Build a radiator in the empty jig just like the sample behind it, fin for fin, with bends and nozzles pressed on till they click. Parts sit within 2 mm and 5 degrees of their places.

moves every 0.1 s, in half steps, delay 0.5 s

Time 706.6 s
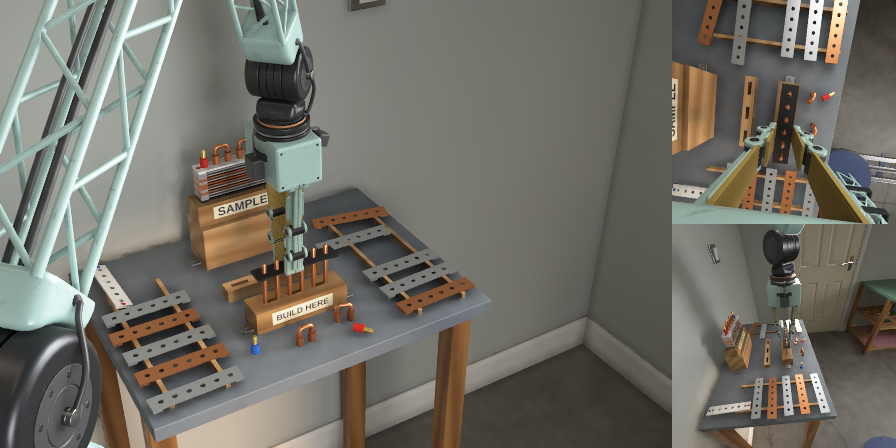C532 R478717573500600501551501414031e464528518

hold
hold
hold
R500500500500500500513
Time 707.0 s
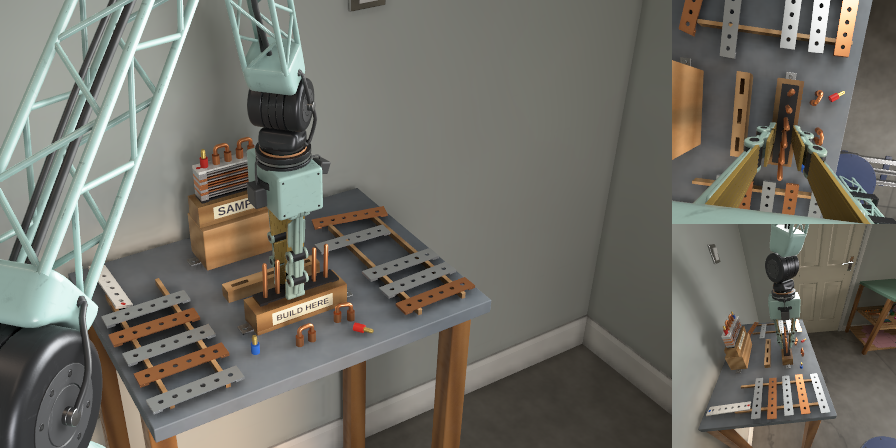C532 R478727573500600501551501414031e465536523

hold
hold
hold
R500496500
R500484500
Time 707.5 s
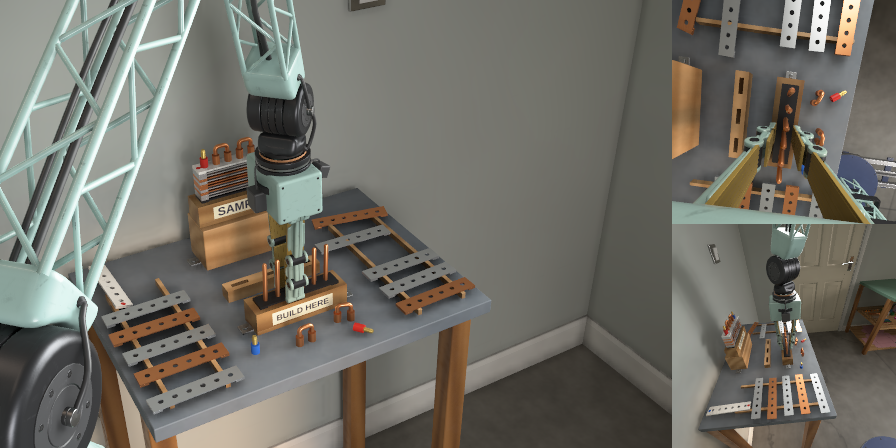C532 R478728573500600502551501414031e465536523

R495470497
R470466485
R442470471
R419482462
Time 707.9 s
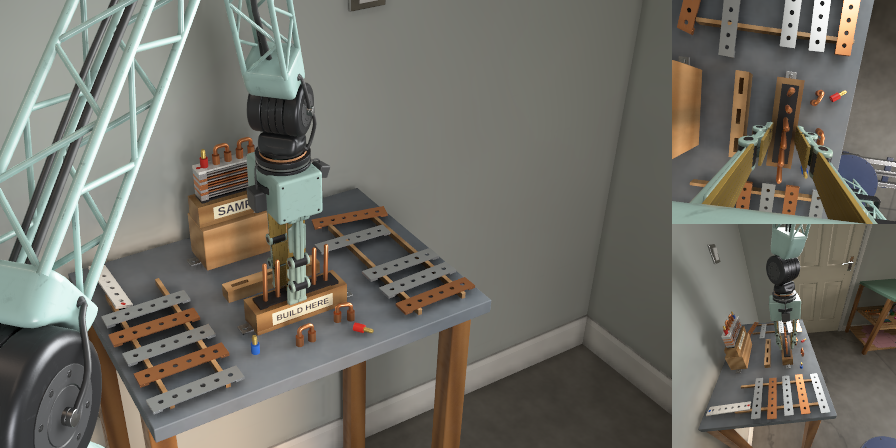C532 R478728573500600501551501414044e465536523

R409496456
R404506453
R404510453496500501500
R406514453
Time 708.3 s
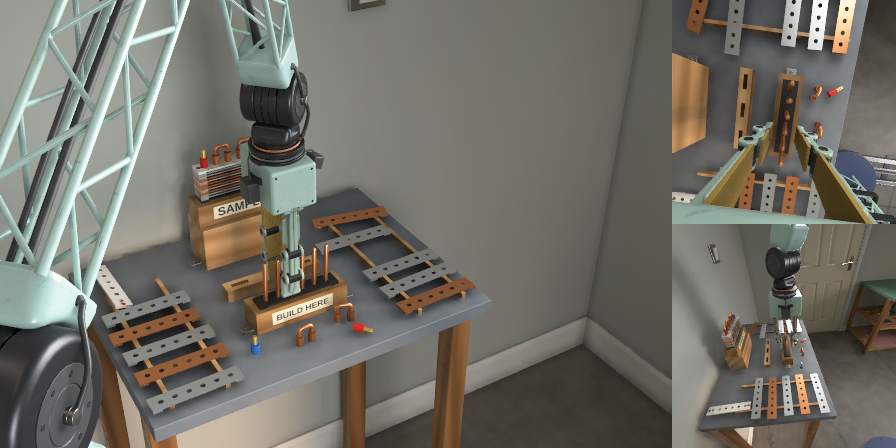C532 R472721569500600502551502414044e460530519

R407520455
R411526456
R420532460
R446534472
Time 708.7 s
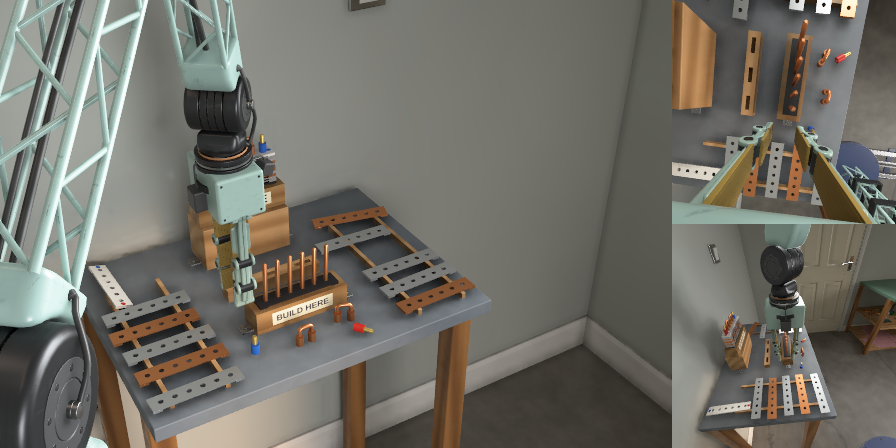C532 R452721559501600502551501414044e446526519

R472532486
R490524494497500503500
R498514499
hold
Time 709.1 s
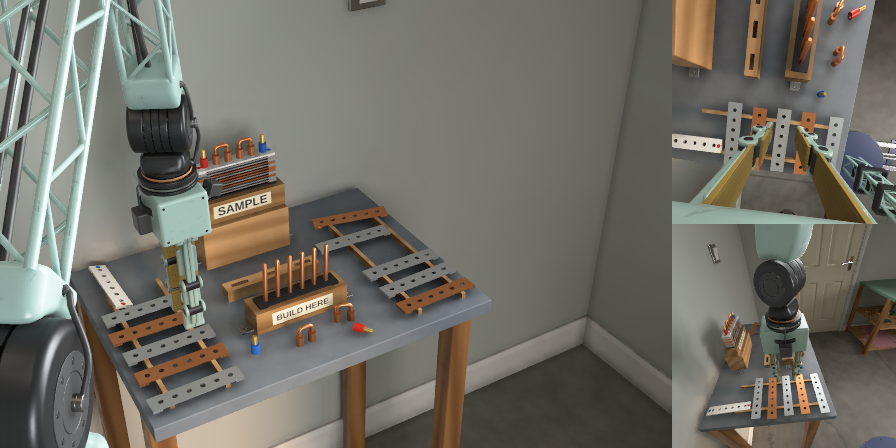C532 R433727550501600501551501414044e431527521

hold
hold
R500510500
R500520502
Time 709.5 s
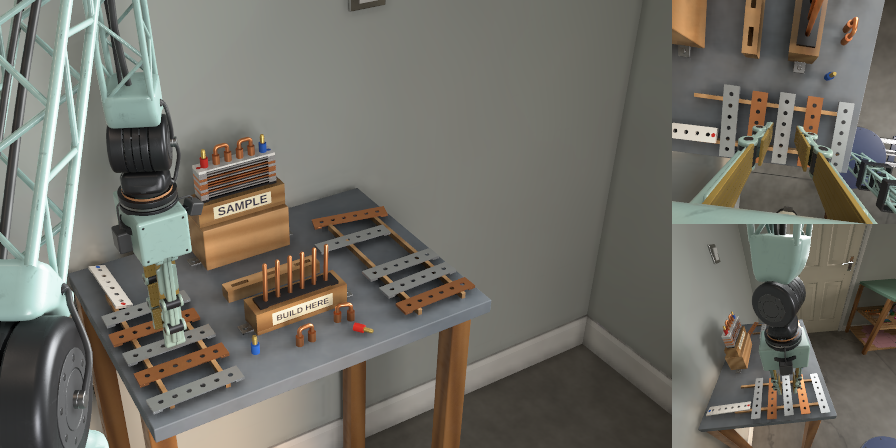C532 R429732548501600500551500414044e429532524

R500524502
R500520500
R500514500
R500508500
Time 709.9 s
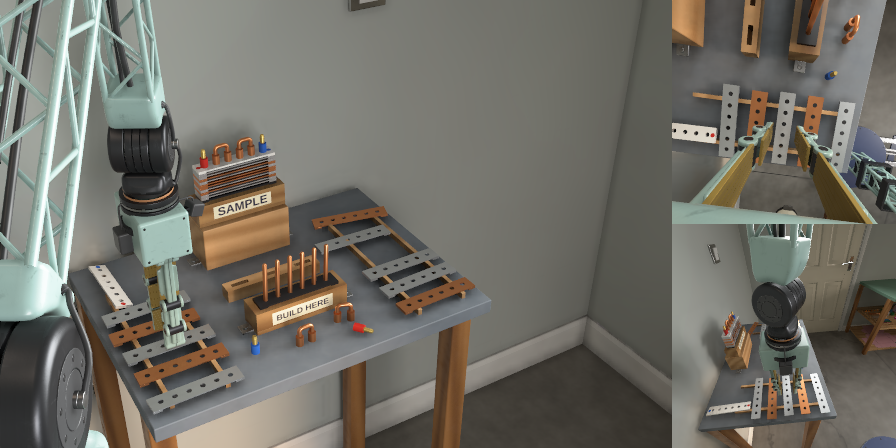C532 R429733548500600500551500414044e429532525

hold
R500500500500500500478
hold
hold
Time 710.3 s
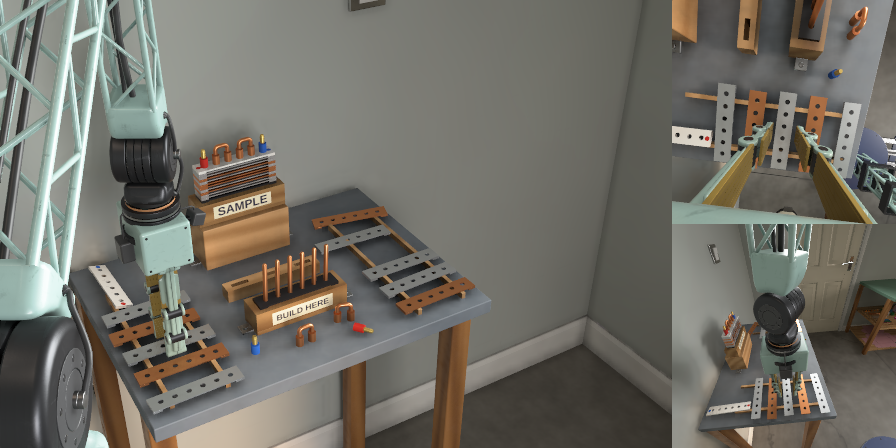C532 R429737548500600500551500414044e429536528

hold
hold
hold
R500498500
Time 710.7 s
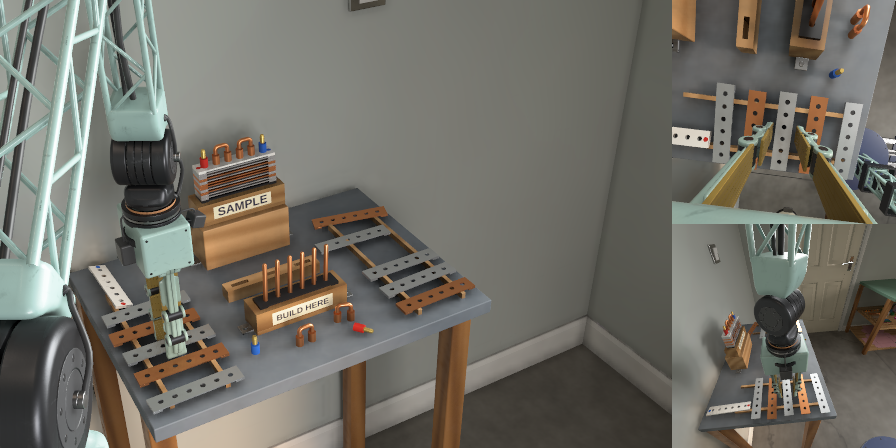C532 R429737548500600500551500414043e429537528

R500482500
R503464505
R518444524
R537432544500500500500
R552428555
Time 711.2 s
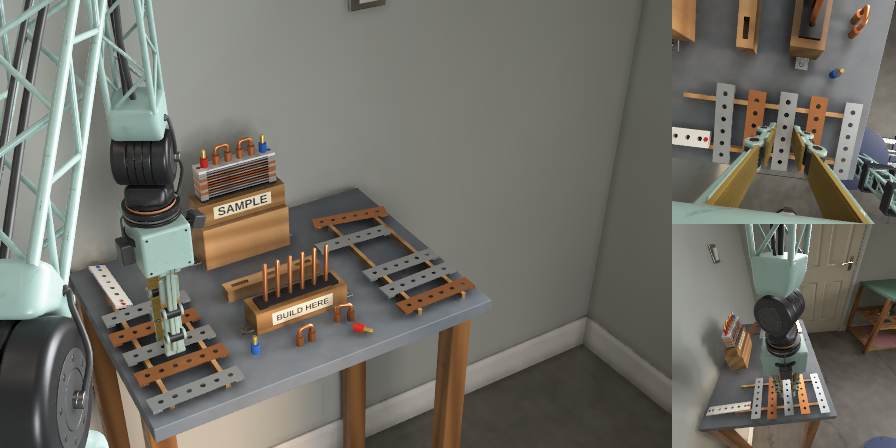C532 R429737548500600500551500414031e429536528

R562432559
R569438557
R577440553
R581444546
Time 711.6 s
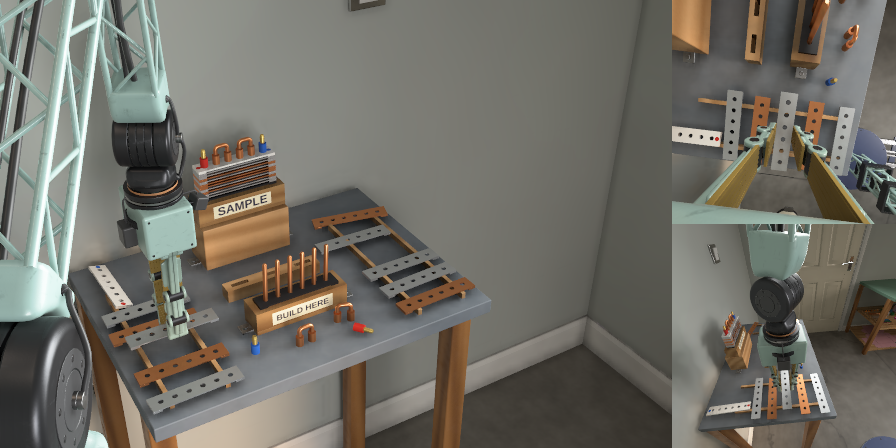C532 R433726553500600500551500414031e432528522

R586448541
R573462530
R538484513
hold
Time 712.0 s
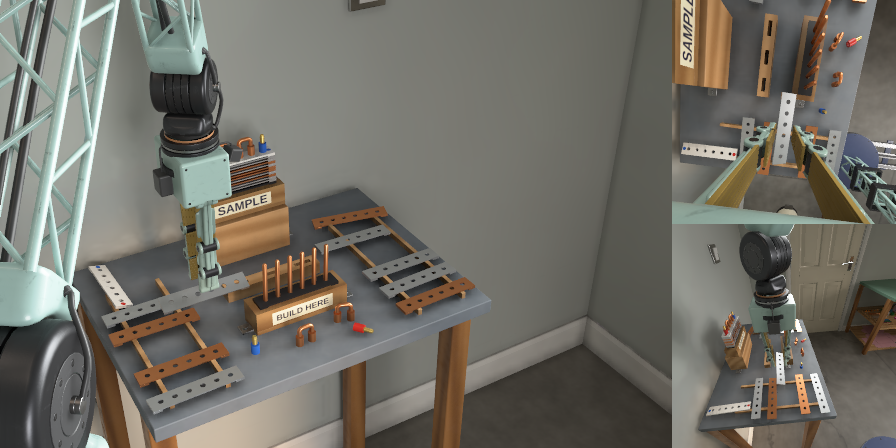C532 R447712565499600500551500414026e443521515

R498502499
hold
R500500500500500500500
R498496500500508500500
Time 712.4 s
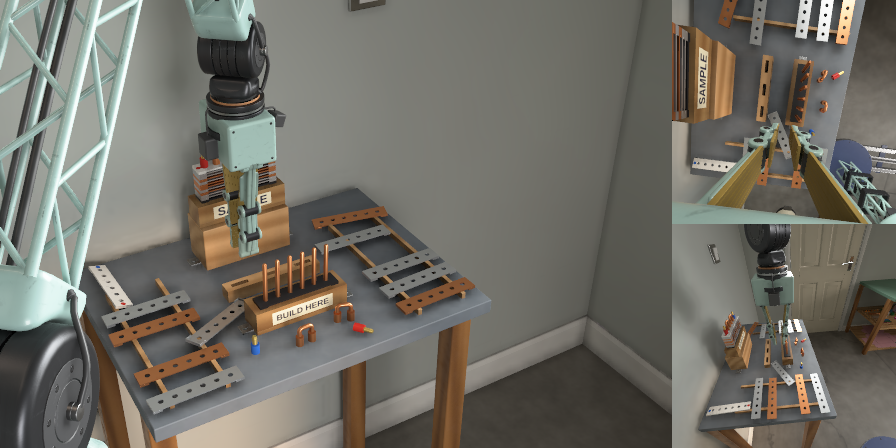C532 R462703572499600500551500414022e452518511

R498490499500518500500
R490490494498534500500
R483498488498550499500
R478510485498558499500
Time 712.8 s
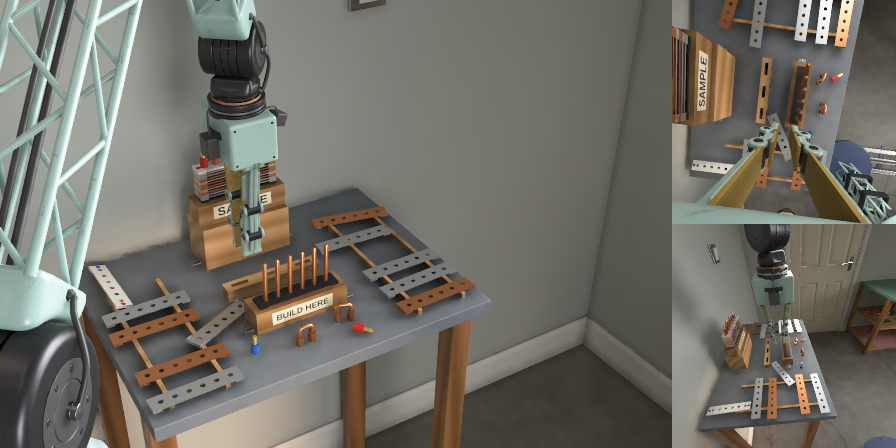C532 R461704572500600500551500414022e451518511

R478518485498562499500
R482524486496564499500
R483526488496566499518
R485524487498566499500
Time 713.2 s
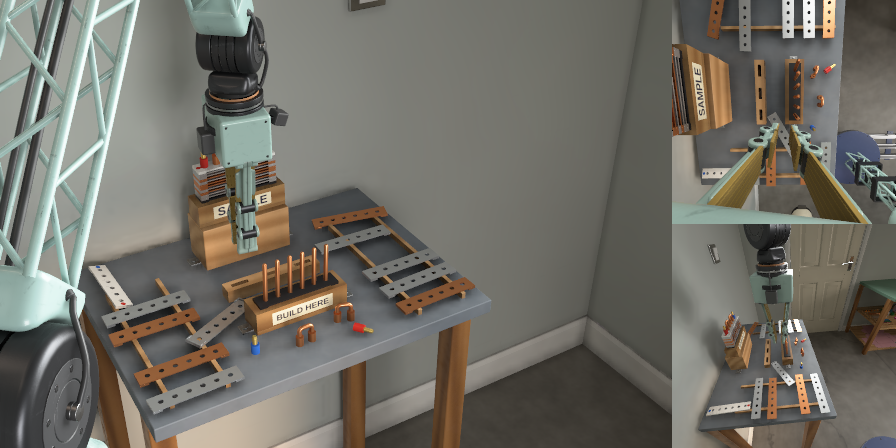C532 R459702570500600499528499404022e450517511

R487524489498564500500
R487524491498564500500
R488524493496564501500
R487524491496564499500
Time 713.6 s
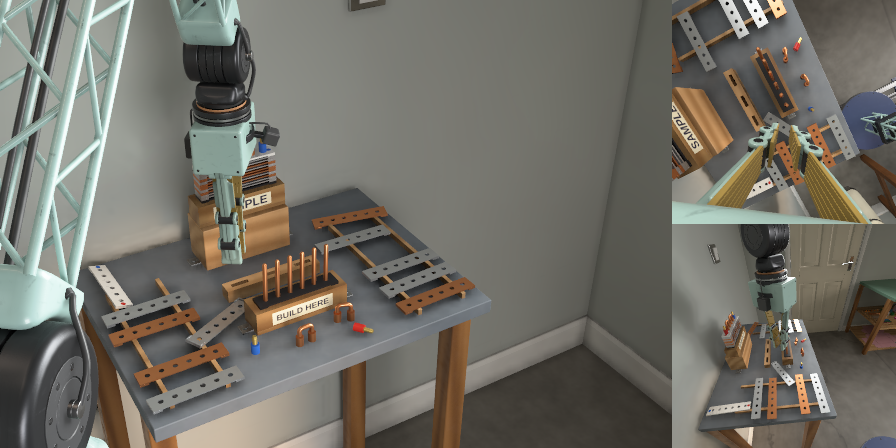C532 R455707567500600497479497402022e447519513

R490526492498564499500
R488528493498564499500
R490528494498564499500
R492528494498564500500
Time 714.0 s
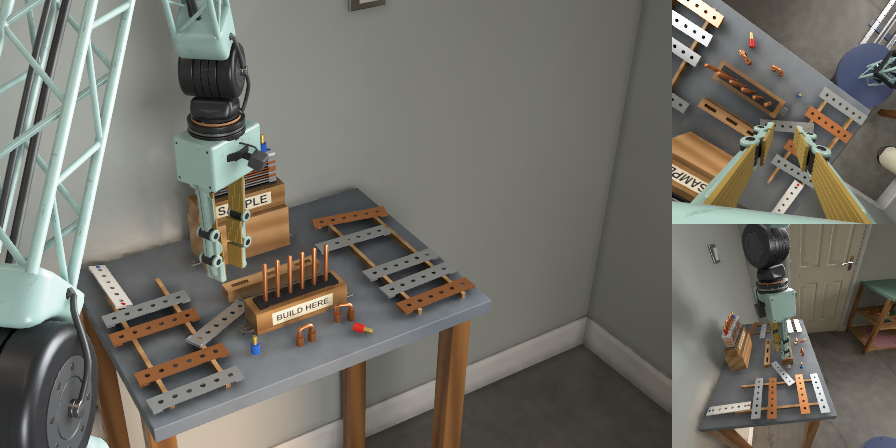C532 R452712565499600495435496424040e446522516

R492528494498564500500
R493530496498564499500
R493530496498562499500
R495532495498562500500
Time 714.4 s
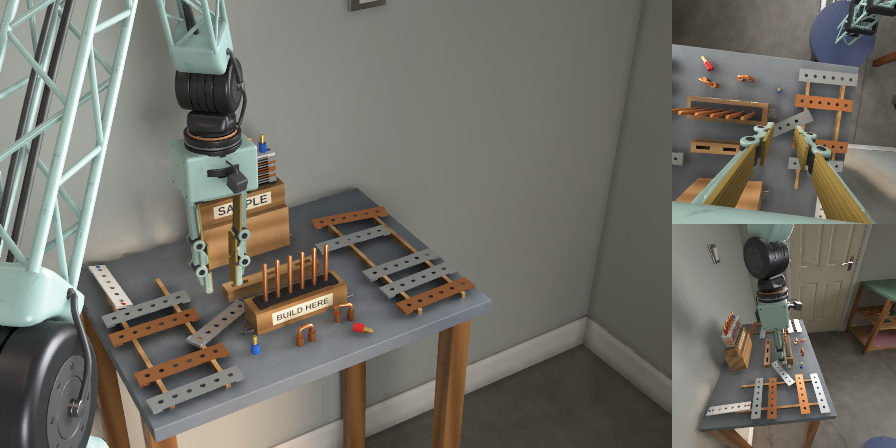C532 R450718564498600494407496464040e446527520

R497534497498560500500
R498530499500548500500
R498524499500534500500
R500516498500518500500
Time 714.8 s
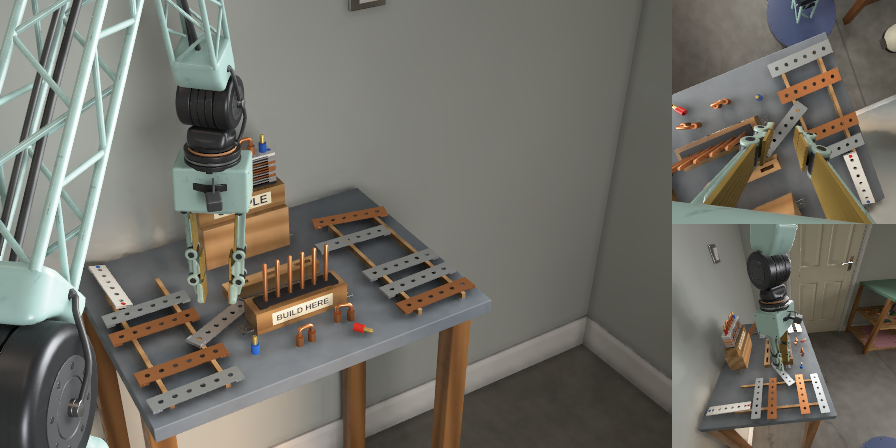C532 R448725562496600494401496512040e446531523

R500512500500506500500
R500506498
hold
hold
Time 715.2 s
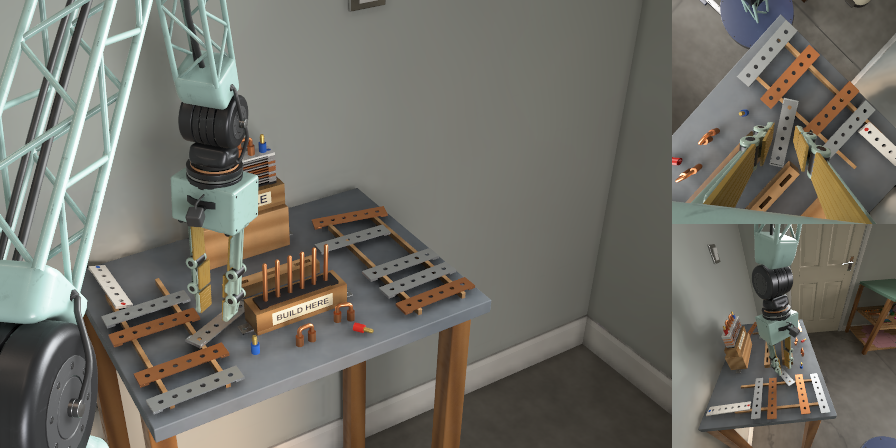C532 R448731562494600495412497547040e448536526

R496510499502500501497
R494520499504500501500
R496524499
R498520499502500501500
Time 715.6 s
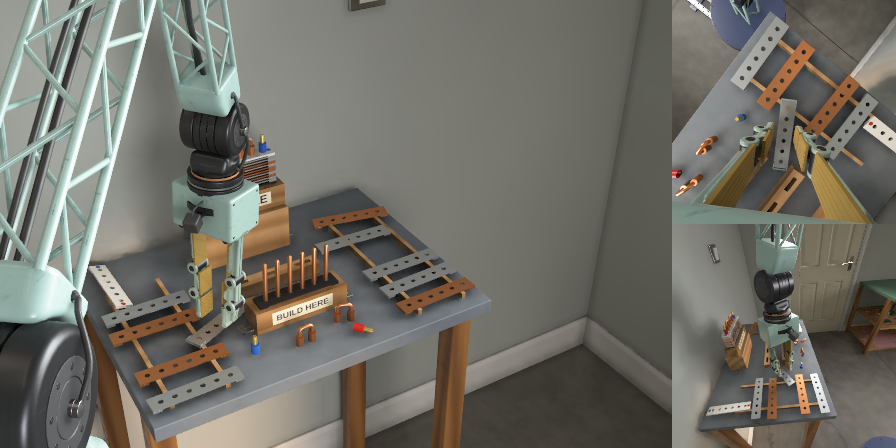C532 R448733562494600495413497550040e448537527

R500516500
R500510500
hold
hold
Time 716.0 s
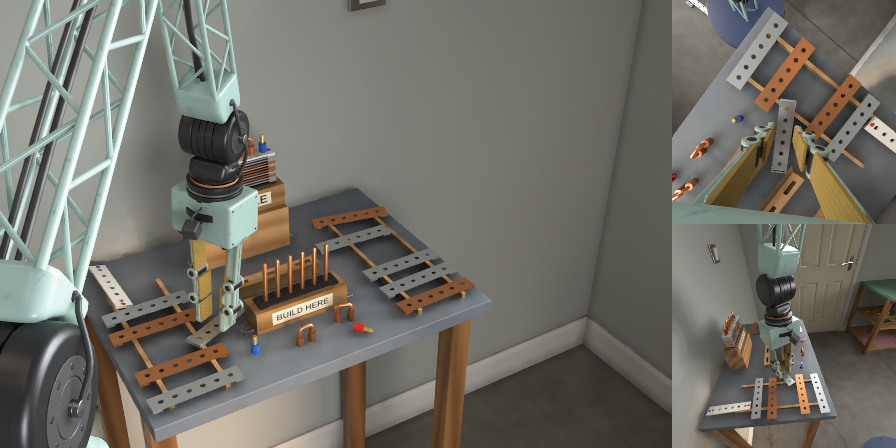C532 R447736561493600496413496550037e448539529

R500500500500500500485
hold
hold
hold
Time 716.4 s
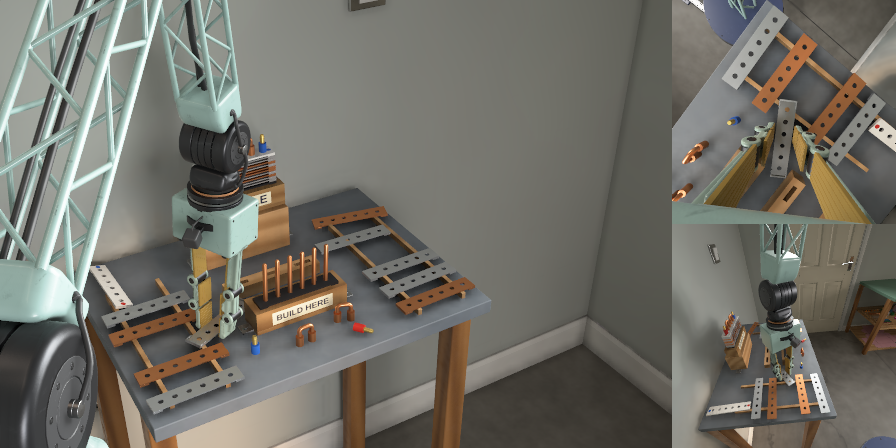C532 R446739561492600497414495550037e448541530

R500496500
R500482500
R500462500500502500500
R504432501500510498500
R509410504500518498500
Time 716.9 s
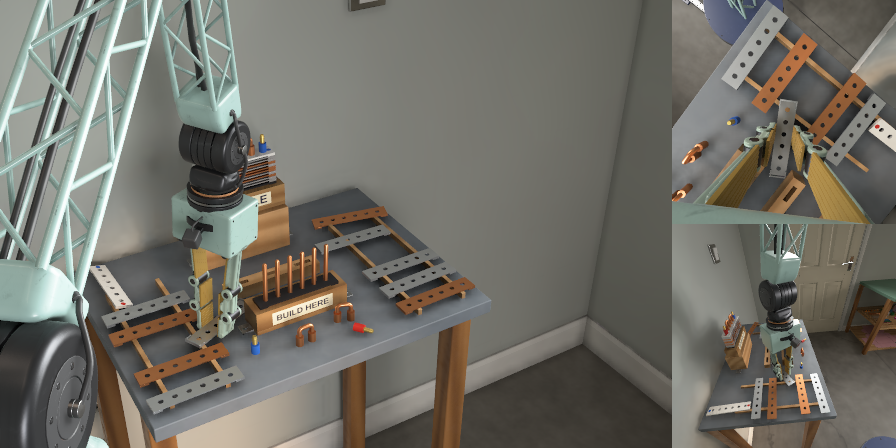C532 R446739561492600497414495550031e448541530

R520396505499524496500
R531398511499526496500
R547406517497526497500
R563416522497528495500
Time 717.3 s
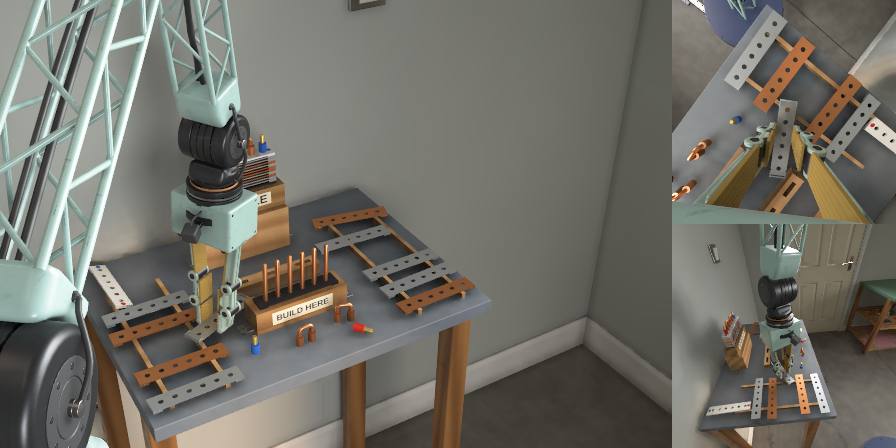C532 R447733561493600498414495551031e448534525

R577432529497528495500
R586448533499528494500
R590484534501526494500
R586514531501522494500
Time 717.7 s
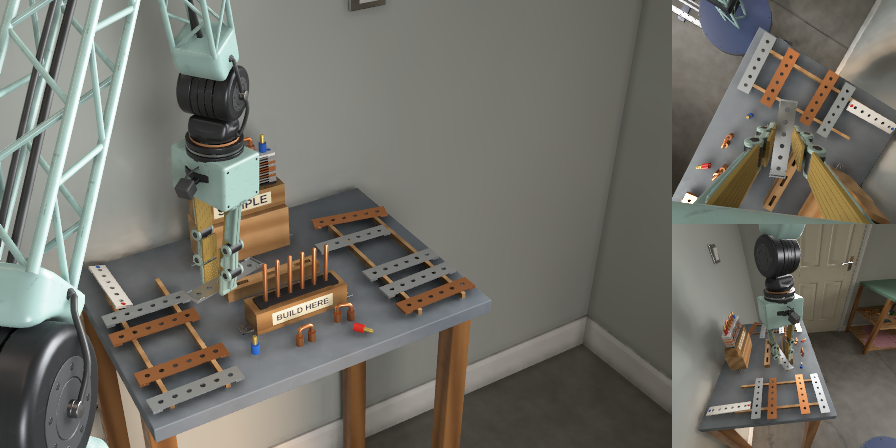C532 R452711563495600500425496566031e449518512

R556536519501516494500
R525540508501512496500
R507530502503506495500
R502518500
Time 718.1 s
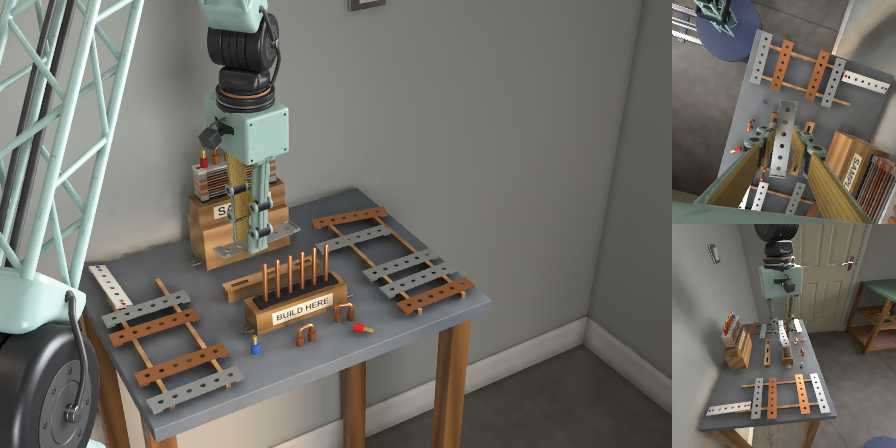C532 R468697569497600500440499580031e458515507

hold
hold
hold
R500514500498500500500
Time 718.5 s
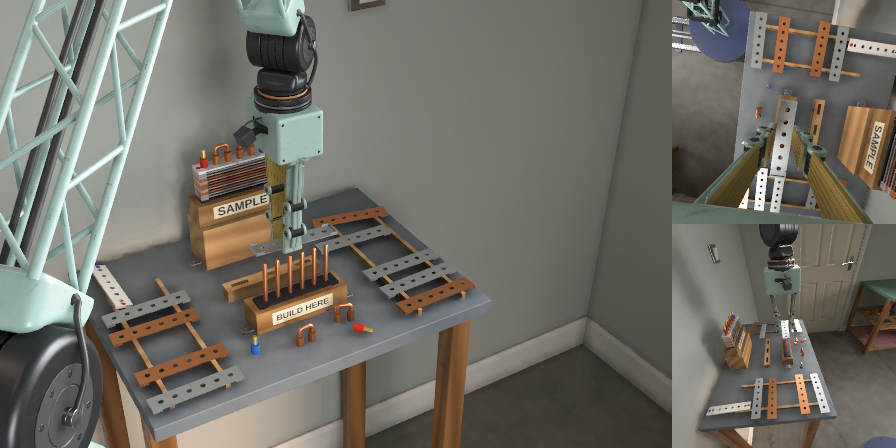C532 R478704573499600499449500586031e462521511

R500528500
R500538500498500499500
R500544500
R500560500
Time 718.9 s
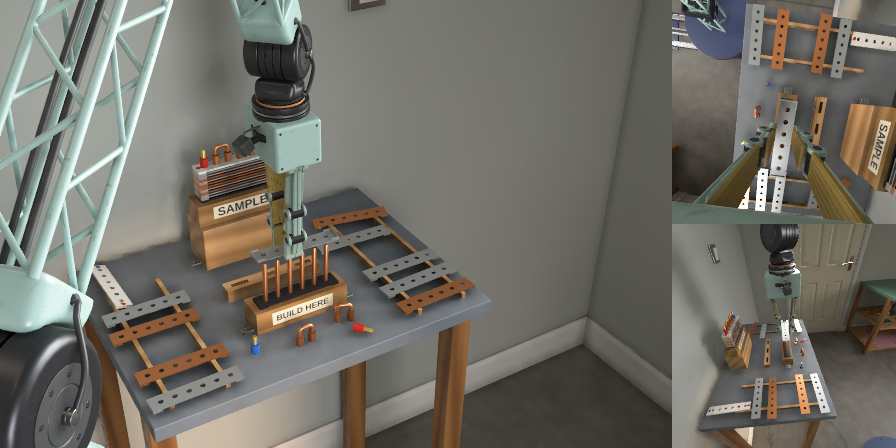C532 R478705573500600500449500586031e462521512

R500576500
R498566500
R500542500
R500518498
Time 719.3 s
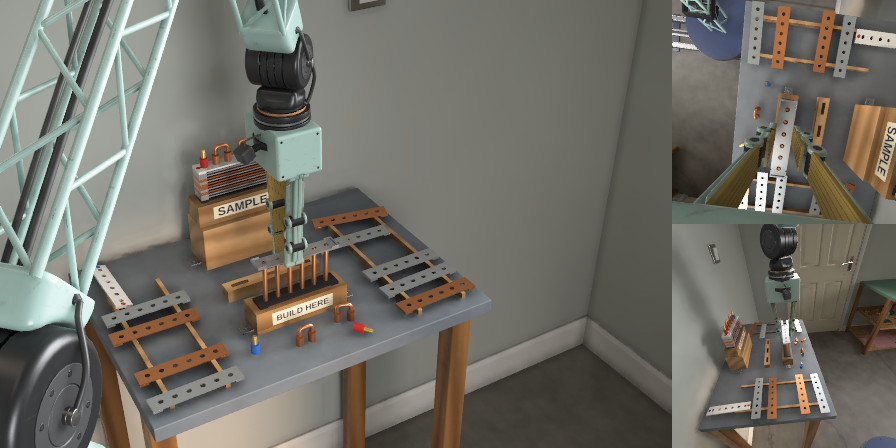C532 R478711573500600498449502586031e463527516

hold
hold
hold
R502500500500500500513
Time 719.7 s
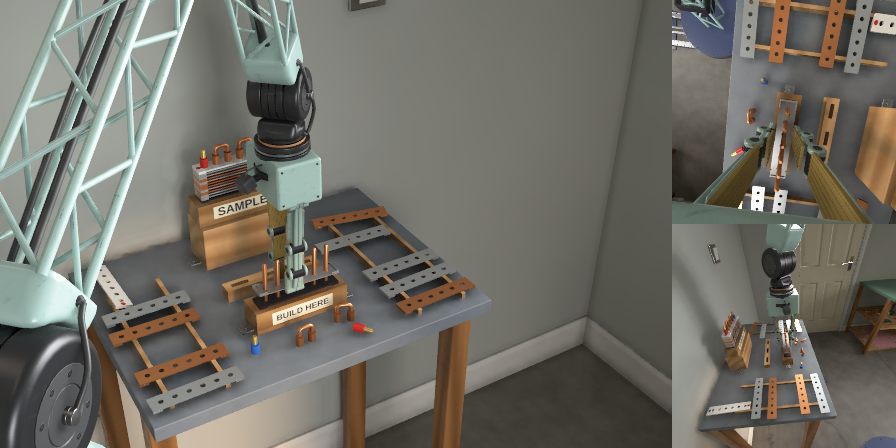C532 R478725573500600498449502586031e464536523

hold
R500500500
hold
hold
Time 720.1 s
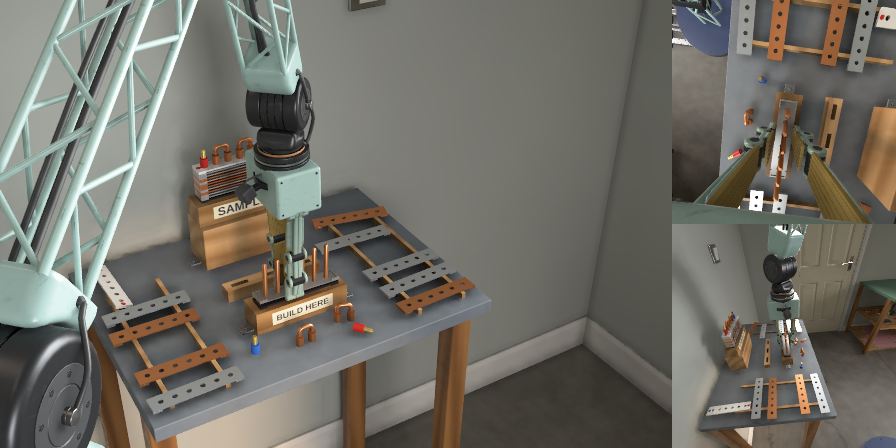C532 R478727573501600499449501586031e464536523

hold
R500498500
R500484500
R500464502
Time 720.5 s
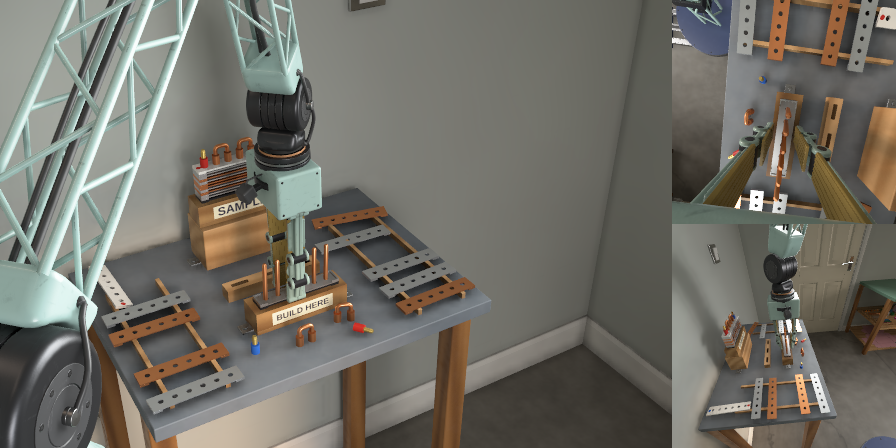C532 R478727573500600499449501586044e465536523

R507434504
R517416512
R537416526
R557432540
R578462551
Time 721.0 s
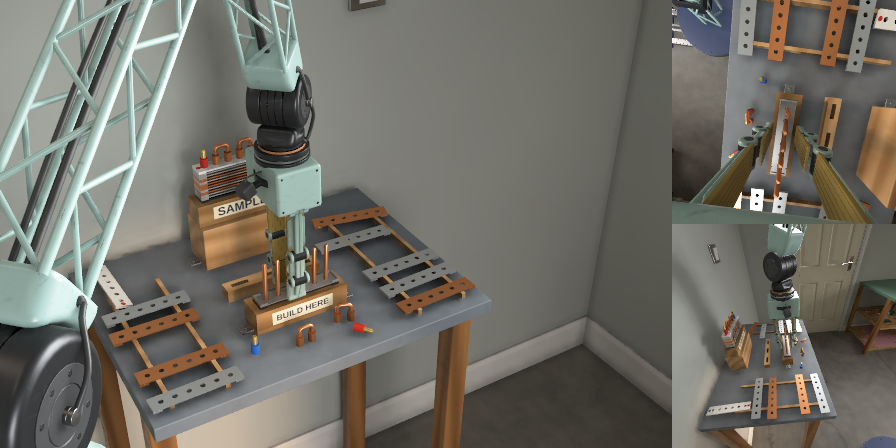C532 R478723573501600499449501586044e464533521

R588488557
R591514560
R588528559502500500500
R588536559
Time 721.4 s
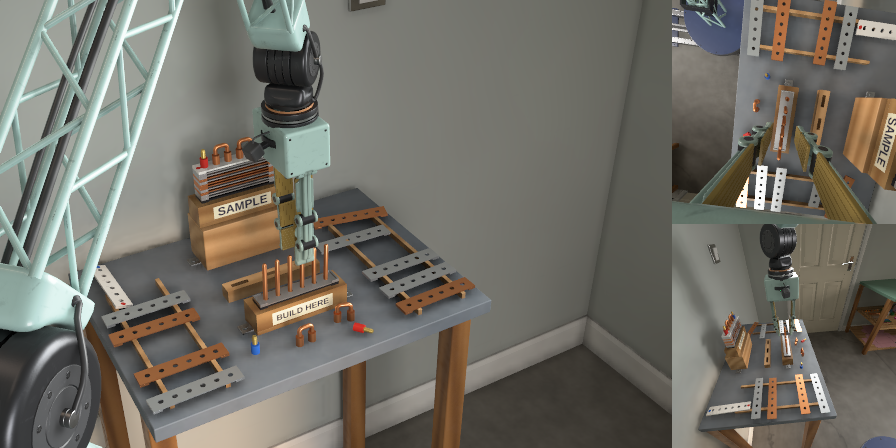C532 R486706578501600499449501586044e466525514

R586544557
R581554554
R576562552
R569570545505502497500
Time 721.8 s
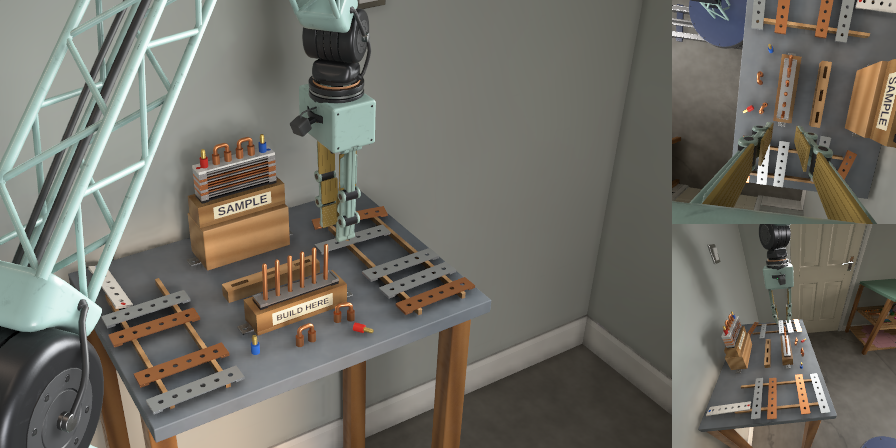C532 R504706590499600498449502586044e477535518

R558576537
R537566524
R517550510
R505530503
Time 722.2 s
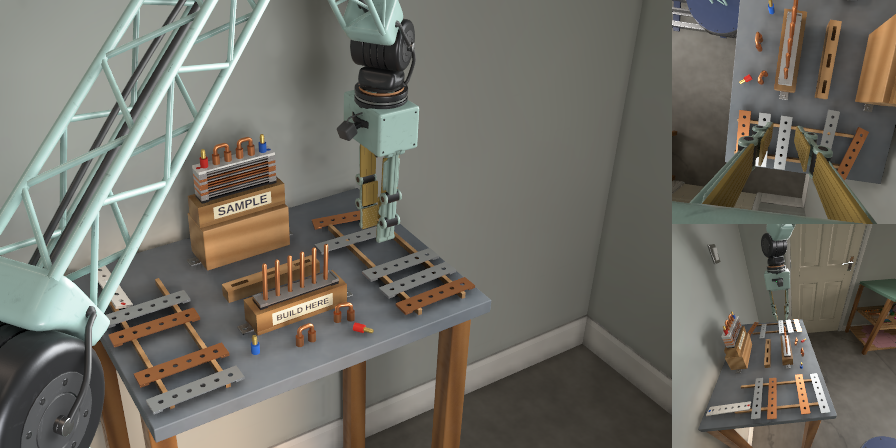C532 R521717602499600497449502586044e488552525

R502518501
hold
hold
hold
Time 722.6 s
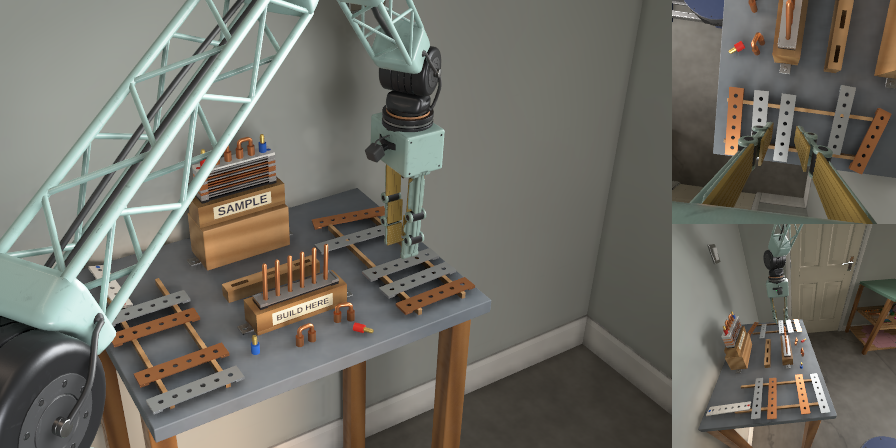C532 R530730608499600498450501586044e494567530

hold
R500510498
R500520498
R500526500
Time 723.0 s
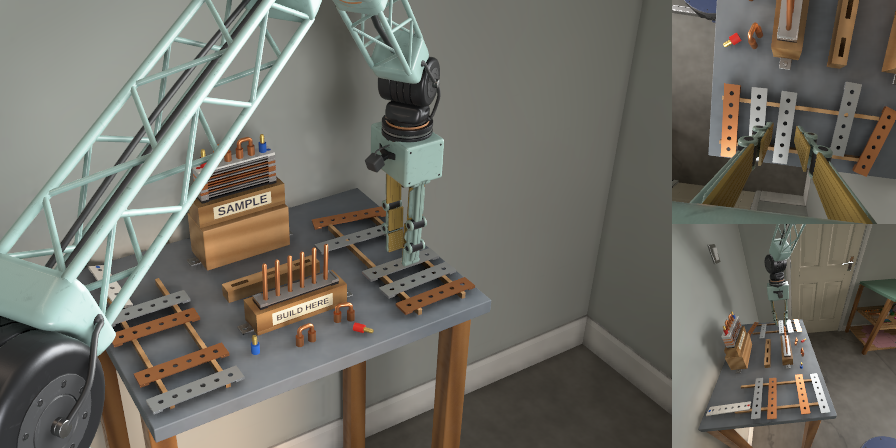C532 R530732608500600500450500586044e494567530

R500520500
R500512500502498500500
R500508500
hold
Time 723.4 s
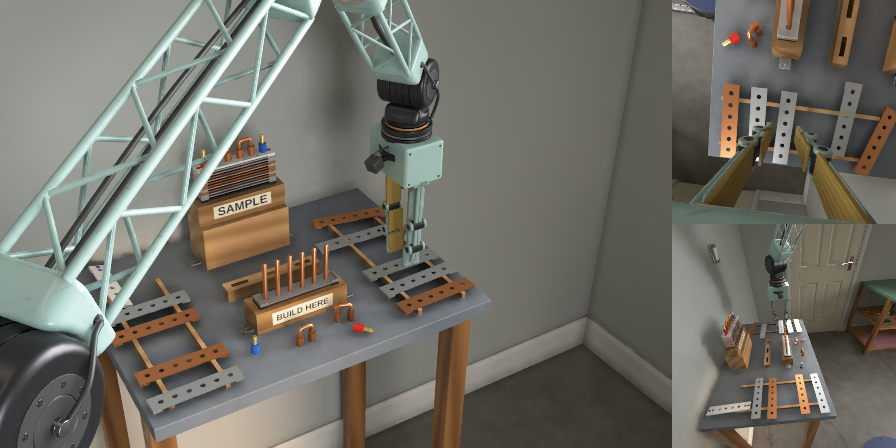C532 R530734608500600500450500586044e494568530

hold
hold
R500500500500500500478
hold
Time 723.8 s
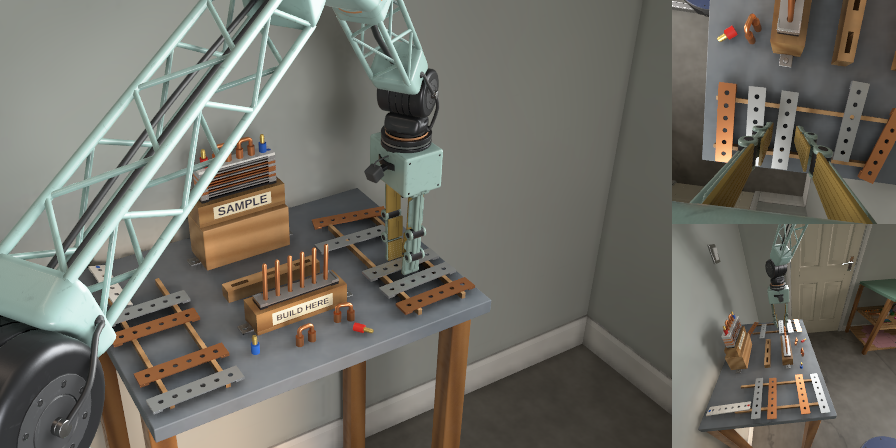C532 R530737608500600500449500586044e494570531

hold
hold
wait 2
R500490500
R498474500
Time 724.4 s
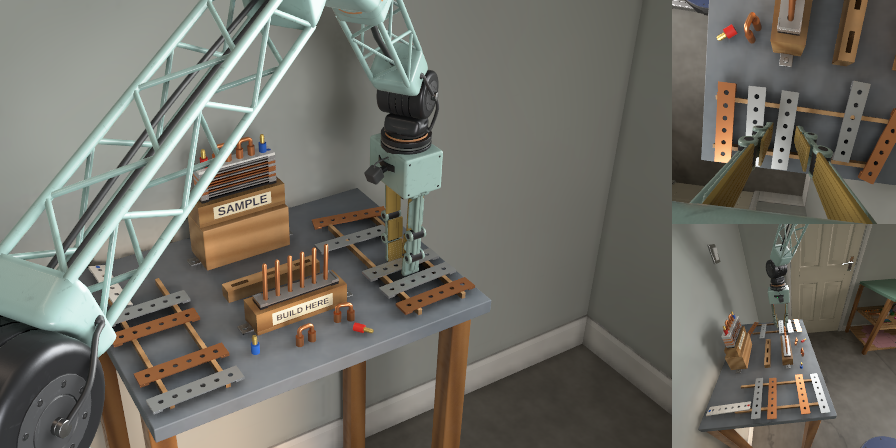C532 R530737608500600500449500586034e494570531

R483452498
R458434496
R433428487
R419430480
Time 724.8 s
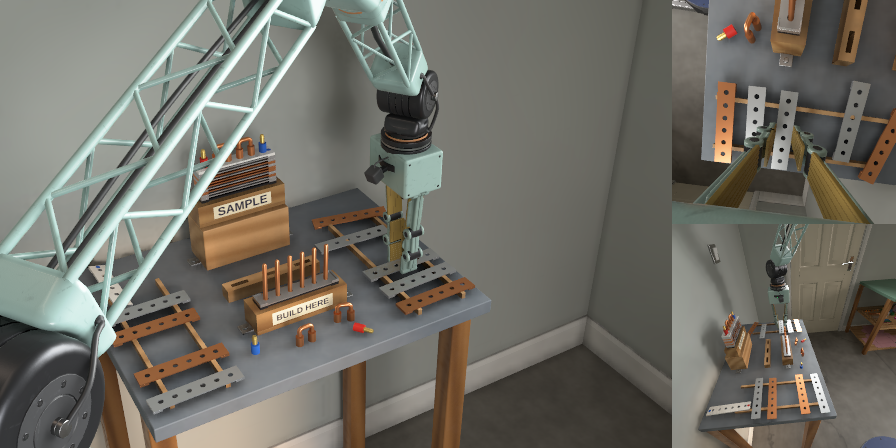C532 R530737608500600500449500586031e494570531

R415436473
R415438465
R417442456
R420444449
